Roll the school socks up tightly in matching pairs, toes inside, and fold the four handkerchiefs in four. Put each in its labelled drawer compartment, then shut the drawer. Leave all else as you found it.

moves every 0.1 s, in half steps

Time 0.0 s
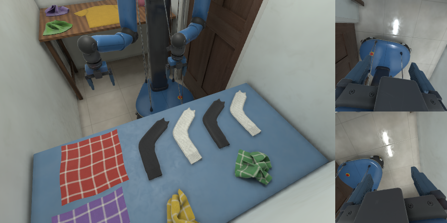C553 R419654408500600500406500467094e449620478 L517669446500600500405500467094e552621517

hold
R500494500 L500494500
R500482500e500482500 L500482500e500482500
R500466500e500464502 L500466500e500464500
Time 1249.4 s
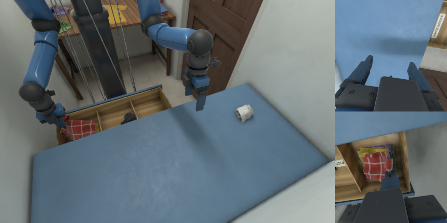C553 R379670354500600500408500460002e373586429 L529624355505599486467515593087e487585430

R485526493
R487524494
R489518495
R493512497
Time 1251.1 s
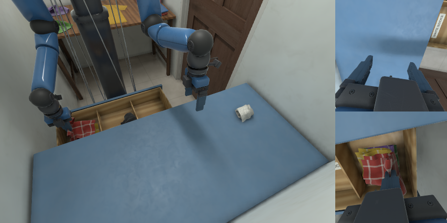C553 R382679356500600500408500460002e372586427 L529624355505599486467515593087e487585430

R517514510
R518514508
R518514508
R518512508
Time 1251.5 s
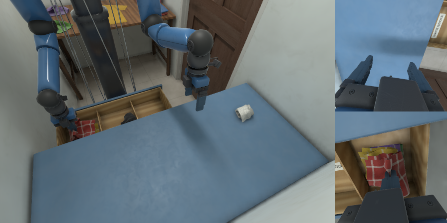C553 R386683358500600500408500460002e371587427 L529624355505599486467515593087e487585430

R518512508
R519512511
R519512511
R518512508
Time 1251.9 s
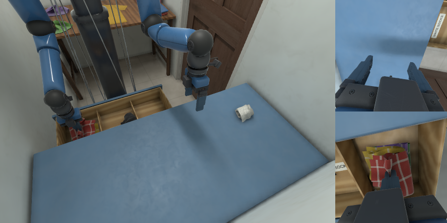C553 R390685360500600500408500460002e369587426 L529624355505599486467515593087e487585430

R516512507
R516512509
R514512508
R511508505
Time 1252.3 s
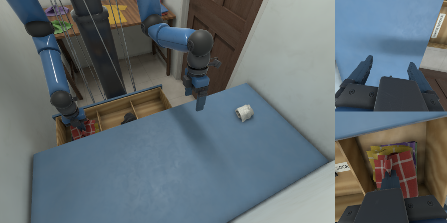C553 R394688362500600500408500460002e368587424 L529624355505599486467515593087e487585430

R507506503
hold
hold
hold
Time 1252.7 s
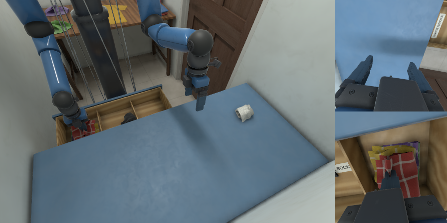C553 R395689362500600500408500460002e368587424 L529624355505599486467515593087e487585430

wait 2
R502502501
R504504502
R504506502498498499500
R504508502
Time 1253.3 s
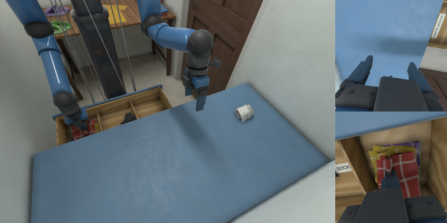C553 R396690362500600500409500459002e368587423 L529624355505599486467515593087e487585430

R501512503
R498512499
R495510496
R493508497
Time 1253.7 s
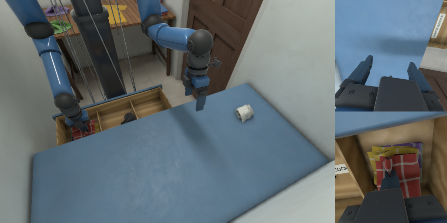C553 R395693362500600499409500459002e369587422 L529624355505599486467515593087e487585430

R493506497
R495504498
hold
hold
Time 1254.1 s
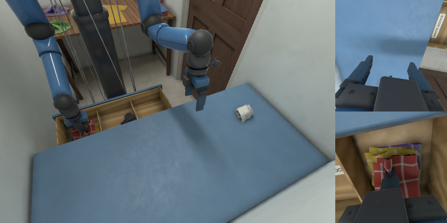C553 R394694362500600499409500459002e369587421 L529624355505599486467515593087e487585430

hold
hold
hold
R500500500500500500512
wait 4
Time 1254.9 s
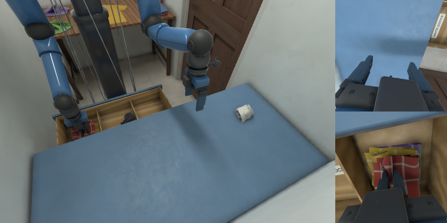C553 R394694362500600499409500459014e369587421 L529624355505599486467515593087e487585430

hold
hold
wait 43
R499500502500500500511
R503500503
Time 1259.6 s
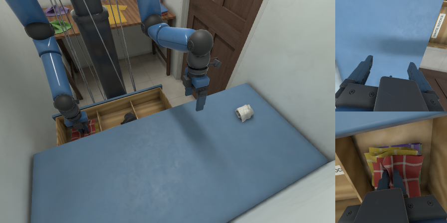C553 R394694362500600499409500459014e369587421 L529624355505599486467515593087e487585430

R507500503
R511498505
R513498506
R509500504
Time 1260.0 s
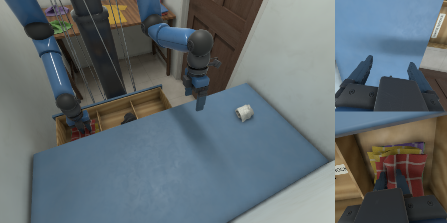C553 R397694363500600499409500459025e369587421 L529624355505599486467515593087e487585430

hold
hold
R500500500500500500489
hold
hold
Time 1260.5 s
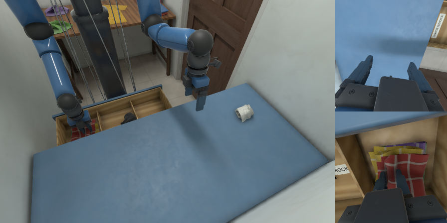C553 R397694363500600499409500459025e369587421 L529624355505599486467515593087e487585430

hold
R498498499500500500497
R498498499500500500493
R499500502
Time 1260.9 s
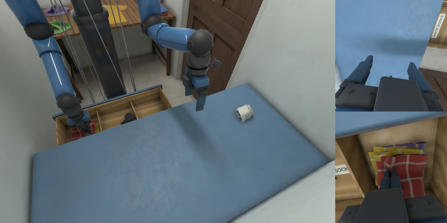C553 R397694363500600499409500459005e369587421 L529624355505599486467515593087e487585430

R501500503500500500495
R500500500
hold
R500500500
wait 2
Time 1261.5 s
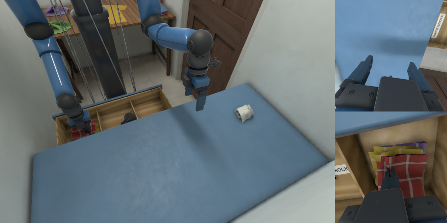C553 R397694363500600499409500459002e369587421 L529624355505599486467515593087e487585430

R500496500
R500494500
R501490503
R501488503500502500500
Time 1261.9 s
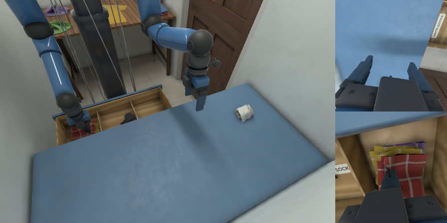C553 R397693363500600499409500459002e368587422 L529624355505599486467515593087e487585430

R502488501
R504488502
R505488502503500499500
R505490504
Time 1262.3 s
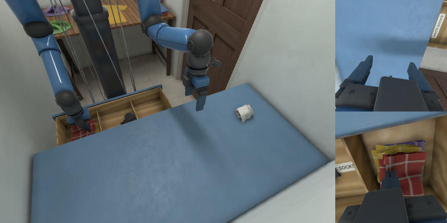C553 R398690364500600500408500460002e368587423 L529624355505599486467515593087e487585430

R505492504
R505496504
hold
hold
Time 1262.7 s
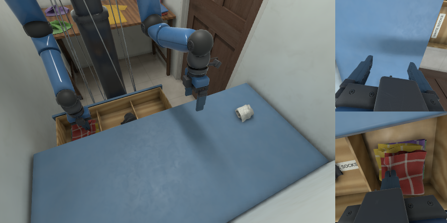C553 R399689364500600501408501460002e367587424 L529624355505599486467515593087e487585430

hold
R504500502
R507500503
R511500505497500501500
R512502508
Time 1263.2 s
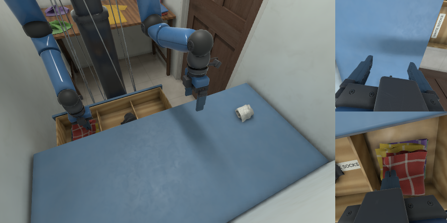C553 R400689365500600500408500460002e366587423 L529624355505599486467515593087e487585430

R508504506
R504506502
R499508497
R495510498
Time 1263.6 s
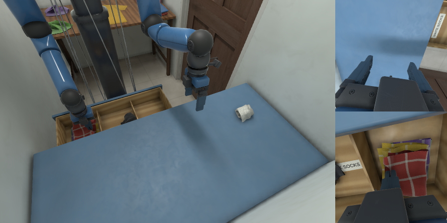C553 R401690366500600499409500460002e366587422 L529624355505599486467515593087e487585430

R491510496
R491508496
R491506496
R491506496
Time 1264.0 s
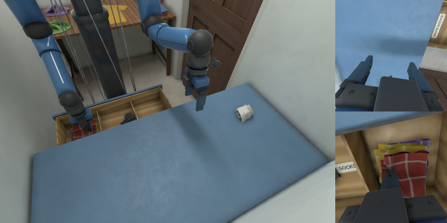C553 R399693365500600500408500460002e367587422 L529624355505599486467515593087e487585430

R493504497
R495502498
hold
hold
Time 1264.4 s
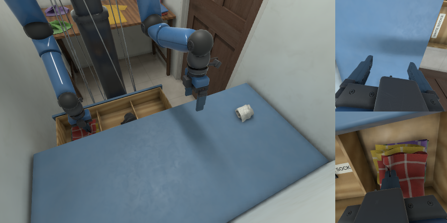C553 R398693364500600499408500460002e368587422 L529624355505599486467515593087e487585430

hold
hold
R500500500500500500512
hold
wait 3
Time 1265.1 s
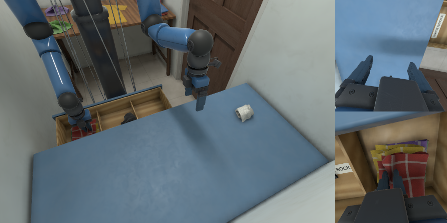C553 R398693364500600499408500460014e368587422 L529624355505599486467515593087e487585430

hold
R500500500500500500511
R504500502
R509498504500500500505
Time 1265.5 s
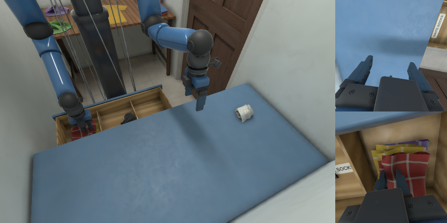C553 R399693364500600499408500460030e368587421 L529624355505599486467515593087e487585430

R511498505
R511500505
R509500504
R507500503
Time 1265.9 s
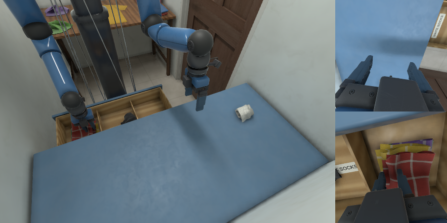C553 R401693365500600499408500460030e367587421 L529624355505599486467515593087e487585430

hold
hold
R499492502
R499482502
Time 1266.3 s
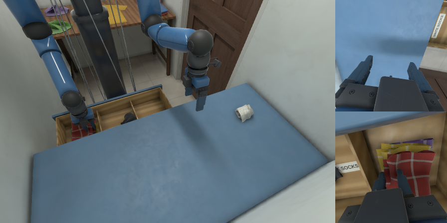C553 R401692366500600500408500460030e367587421 L529624355505599486467515593087e487585430

R500474500
R501468498
R498464499502500501500
R496460498
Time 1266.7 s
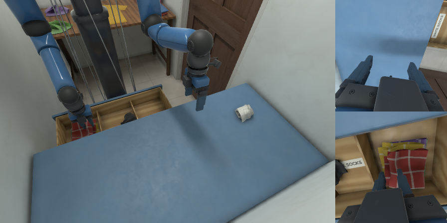C553 R401685365500600500408500460030e365587424 L529624355505599486467515593087e487585430

R493460497
R489460495
R484462491
R481462489
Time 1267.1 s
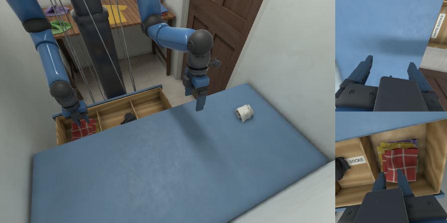C553 R398676364500600500408500460030e364586428 L529624355505599486467515593087e487585430

R481466489
R481470489
R484478491
R487484494
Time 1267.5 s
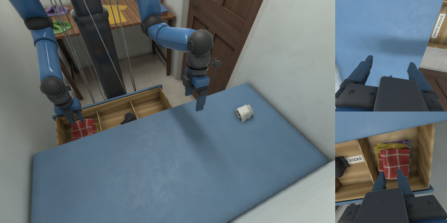C553 R395670362500600500408500460030e365585431 L529624355505599486467515593087e487585430

R493492497
hold
R500500500
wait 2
R494504504
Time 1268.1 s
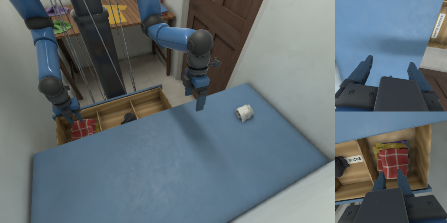C553 R393669361500600500408500460030e366585432 L529624355505599486467515593087e487585430

R488512508500500500495
R480518511
R475522513500500500491
R471526515
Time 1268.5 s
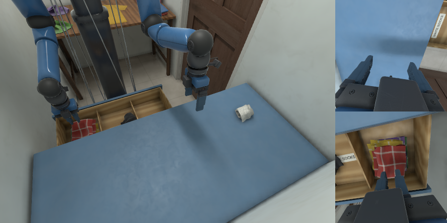C553 R389674364500600500409500460021e367584434 L529624355505599486467515593087e487585430

R469528515498500499497
R469528515
R472524514
R477518512
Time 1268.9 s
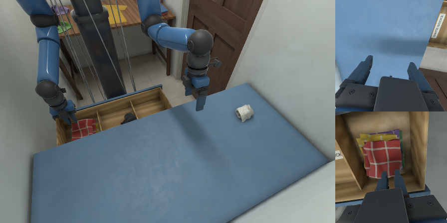C553 R382680367500600500408500460018e369584437 L529624355505599486467515593087e487585430

R485512509
R492506503
R497502501500500500497
R500500500500500500497
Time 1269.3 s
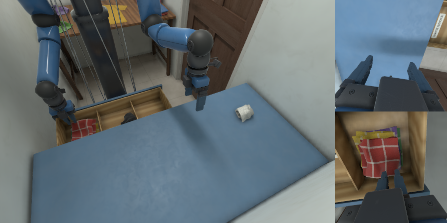C553 R381681368500600500408500460018e371584438 L529624355505599486467515593087e487585430

hold
hold
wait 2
R500502500
R498506499
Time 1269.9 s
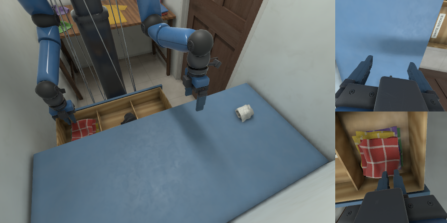C553 R381681368500600500408500460015e371584437 L529624355505599486467515593087e487585430

R497510501
R498512504
R498514505
R498516505502500501500
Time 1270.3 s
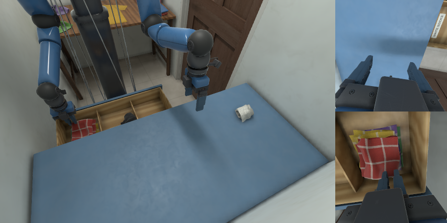C553 R380684369500600500408500460015e371584437 L529624355505599486467515593087e487585430

R498516505
R497514507
R496514509
R496516509
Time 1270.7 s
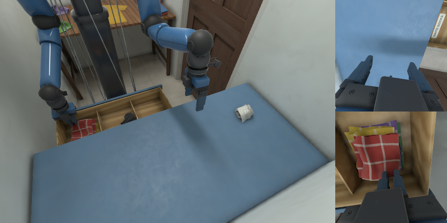C553 R380687370500600501408500460015e371584436 L529624355505599486467515593087e487585430

R497516507
R497514507
R498514505
R498516505
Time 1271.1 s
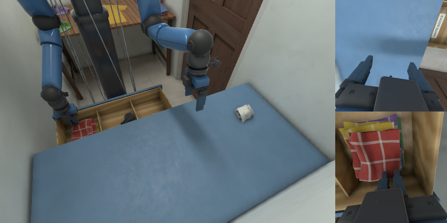C553 R379691372500600501408500460015e372584435 L529624355505599486467515593087e487585430

R498518504
R499518502
R499514502
R499512502
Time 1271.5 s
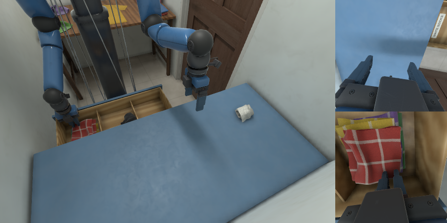C553 R379695372500600501408500460015e372585433 L529624355505599486467515593087e487585430

R499510502
R499508502
hold
hold
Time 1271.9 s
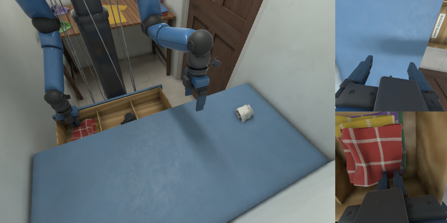C553 R379697373500600501408500460015e372585432 L529624355505599486467515593087e487585430

hold
hold
R500500500
R500502500
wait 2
R500502500
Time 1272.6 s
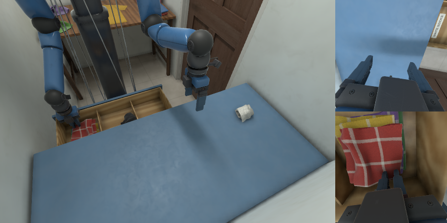C553 R379697373500600501408500460015e372585432 L529624355505599486467515593087e487585430

hold
hold
R500500500
R500502500
hold
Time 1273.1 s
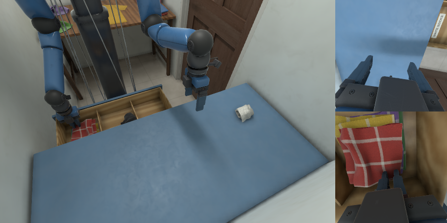C553 R379697373500600501408500460015e372585432 L529624355505599486467515593087e487585430

hold
hold
R500502500
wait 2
R499502502
